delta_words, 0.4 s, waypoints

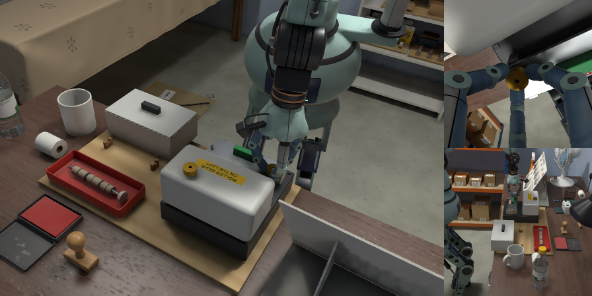R 126 530 562, -4 100 -8, -4 8 100, 21, tips 0 -19 146, 15 10 146, -16 8 146. Base. Camera 648, 3 65 76, 100 -5 0

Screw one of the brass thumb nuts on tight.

R right 0 tipaway 0 close 7t500501499i499499499m502499499 B500500500
